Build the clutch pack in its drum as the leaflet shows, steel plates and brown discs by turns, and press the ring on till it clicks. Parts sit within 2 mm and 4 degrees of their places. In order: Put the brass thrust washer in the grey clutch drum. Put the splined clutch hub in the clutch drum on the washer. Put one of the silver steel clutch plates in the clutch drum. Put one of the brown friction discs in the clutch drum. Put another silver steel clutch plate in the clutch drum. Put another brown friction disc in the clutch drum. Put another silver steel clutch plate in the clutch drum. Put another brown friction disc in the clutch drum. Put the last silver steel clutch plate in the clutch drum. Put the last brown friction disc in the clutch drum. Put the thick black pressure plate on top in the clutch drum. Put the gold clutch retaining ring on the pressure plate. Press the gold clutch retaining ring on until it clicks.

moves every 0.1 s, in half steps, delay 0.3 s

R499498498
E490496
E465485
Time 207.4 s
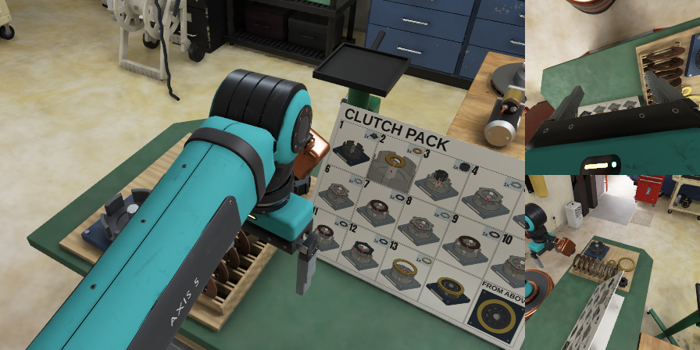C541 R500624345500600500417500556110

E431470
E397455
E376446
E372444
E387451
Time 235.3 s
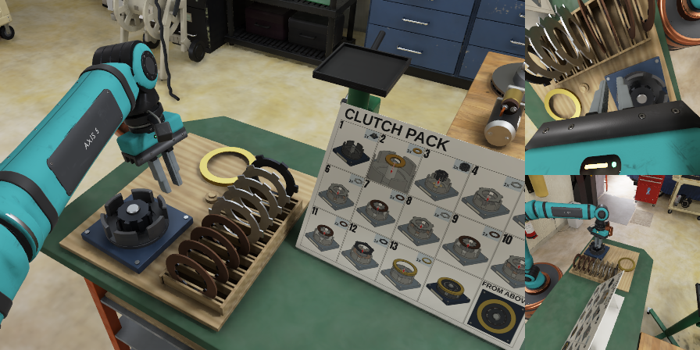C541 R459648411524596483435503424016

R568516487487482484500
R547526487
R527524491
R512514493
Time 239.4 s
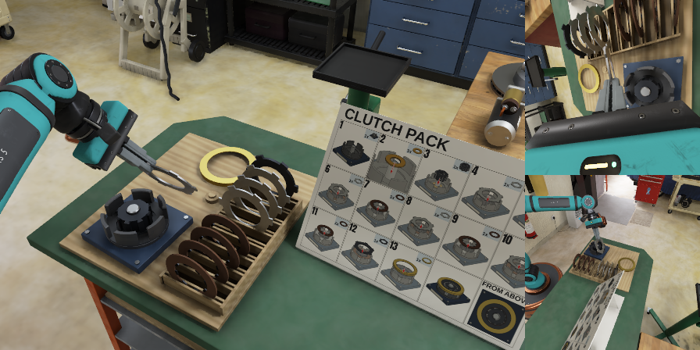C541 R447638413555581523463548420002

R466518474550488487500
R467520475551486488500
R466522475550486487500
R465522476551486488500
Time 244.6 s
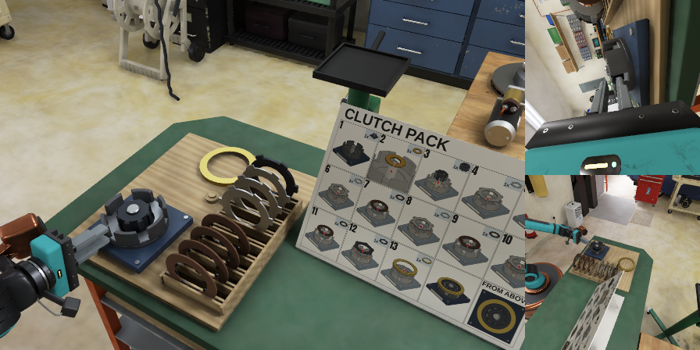C541 R425663396554519582490598483015

R564466503454502522500
R570476503453502523500
R573480503453502523500
R574484503453502523500
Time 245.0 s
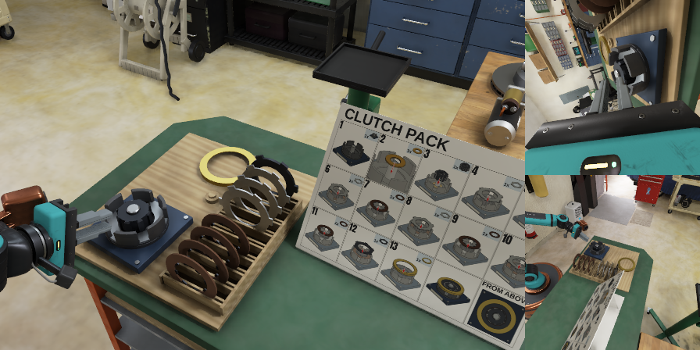C541 R430653396553543574480590462015

R574484502453502522500
R572484502453502522500
R573484503450504522500
R573484503452504521500
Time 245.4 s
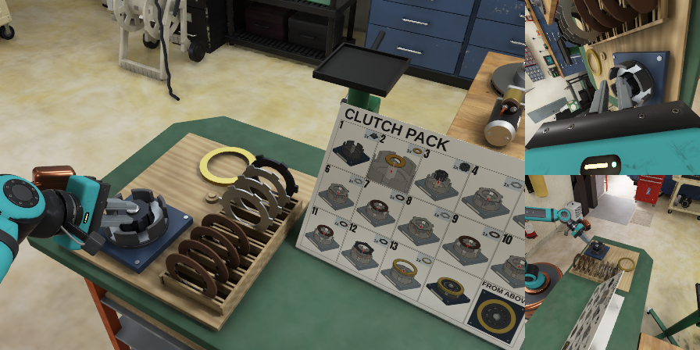C541 R441650397547565560469575442015

R575484501453504521500
R575484501453504521500
R578484502451504522500
R578484501451504523500
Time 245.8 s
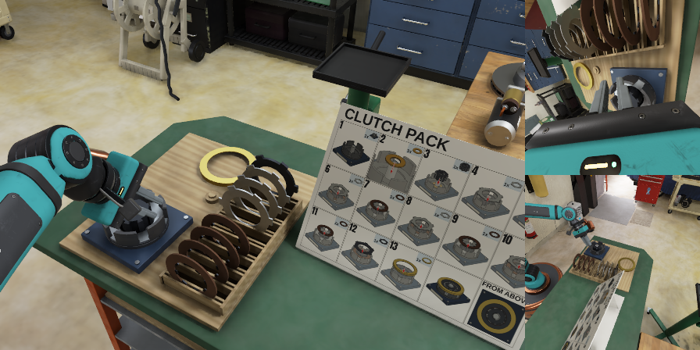C541 R453648397539583540461554426015

R579486503452504520500
R573490501456504519500
R569498500461504516500
R556516497468504513500
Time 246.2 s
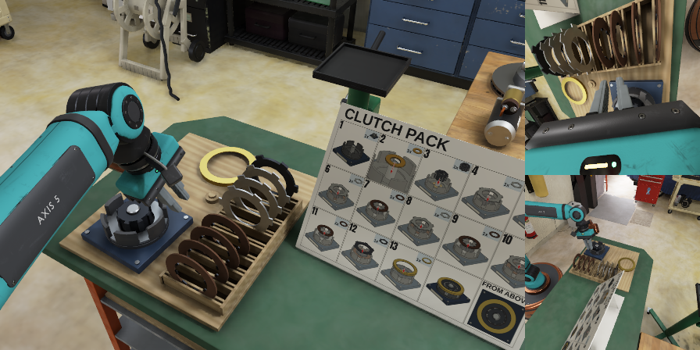C541 R464646398529594517454529416015

R544532494478504509500
R528538493487502504500
R515532495
R506520495
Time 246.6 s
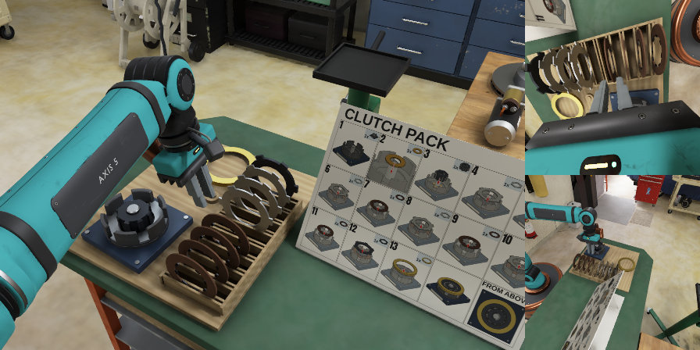C541 R475645399519598496451506413015

hold
hold
hold
hold
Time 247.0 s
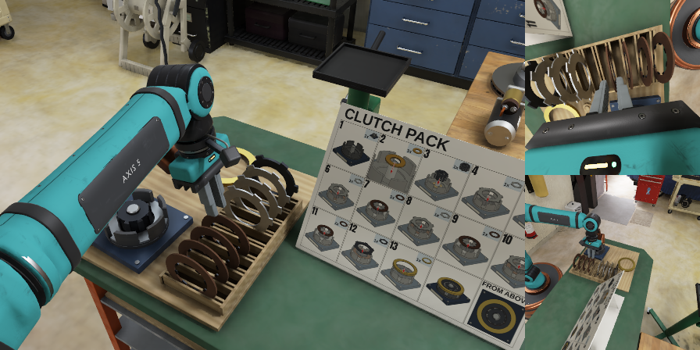C541 R479651398517598490450500413015

R503510496
R504522496
R506530495
R504526496
R503516496
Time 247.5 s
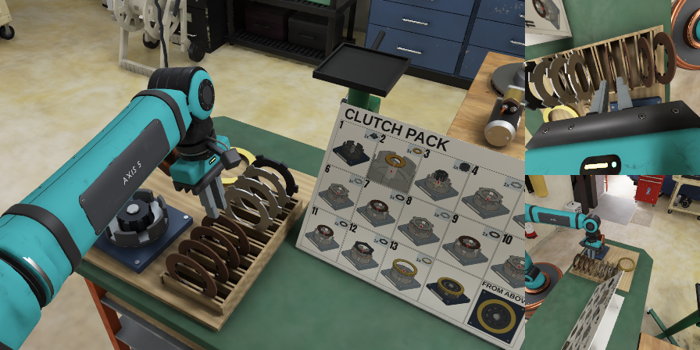C541 R479652398517598490450500413015

hold
hold
hold
R501498497500500500485
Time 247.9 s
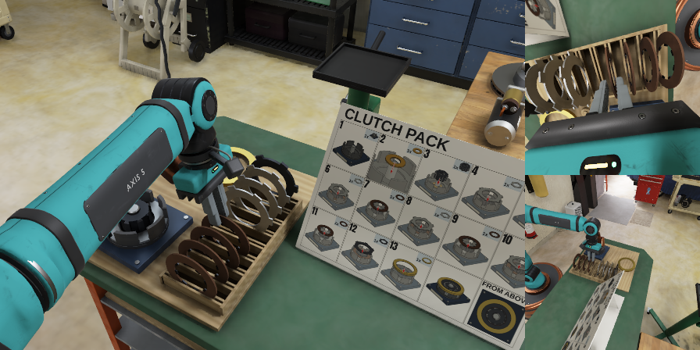C541 R480656398517598490450500413015

hold
hold
hold
R501484497
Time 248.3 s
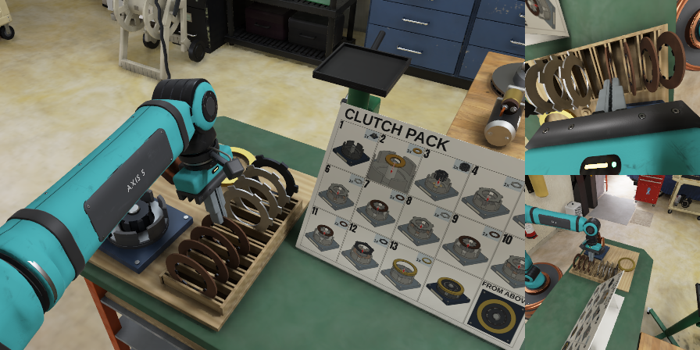C541 R480657398517598490450500413002

R501460497
R485436505
R459418520
R429414537
R403418553
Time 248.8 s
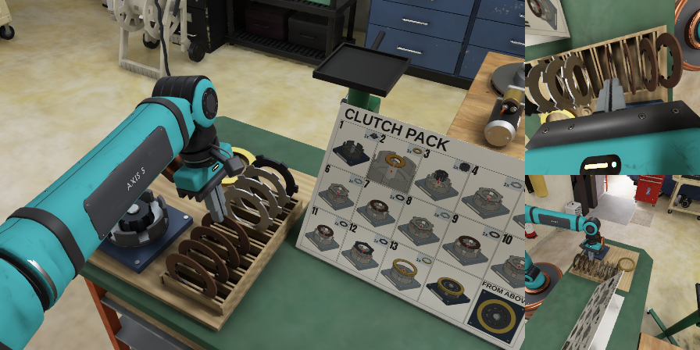C541 R480654398517598490451500413002

R392428553505500497500
R389444546517500494500
R401460529530498488500
R419478511540498482500
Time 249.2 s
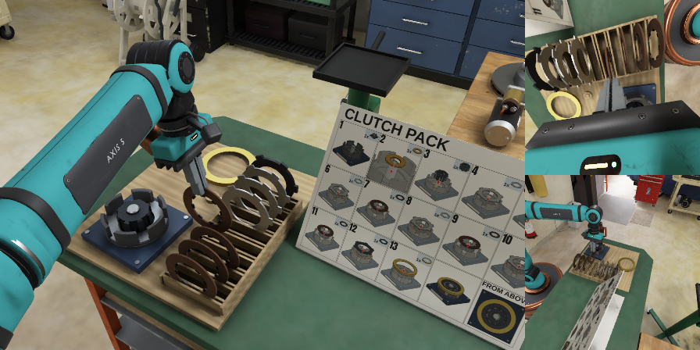C541 R470642403517598490451500413002

R437492498547496479500
R450504489551496477500
R457510485551496477500
R461514483551496477500
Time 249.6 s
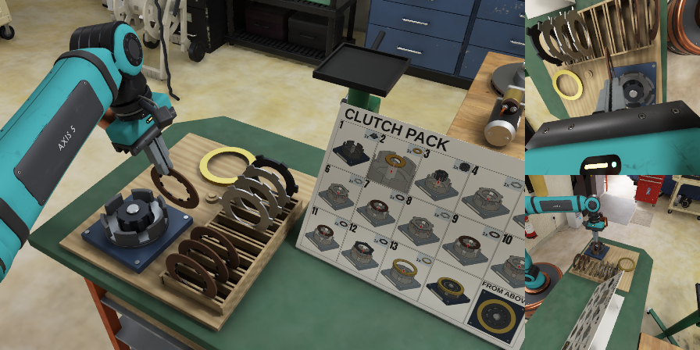C541 R455636409524597504451515414002

R462516485551494478500
R464518484551494478500
R464518484552494478500
R462520484551496477500
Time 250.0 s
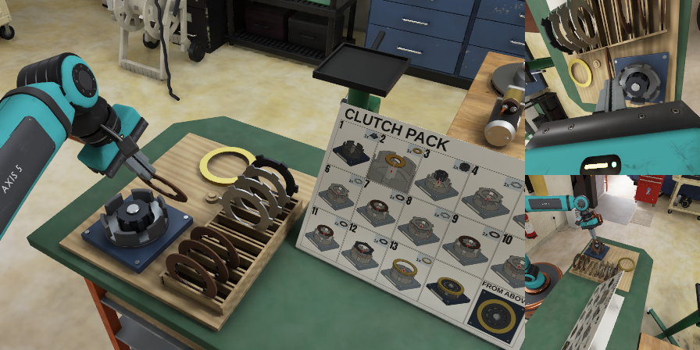C541 R448638407535589529456543421002

R465522485551496477500
R464522488551496477500
R464524487551494478500
R465524489551494476500
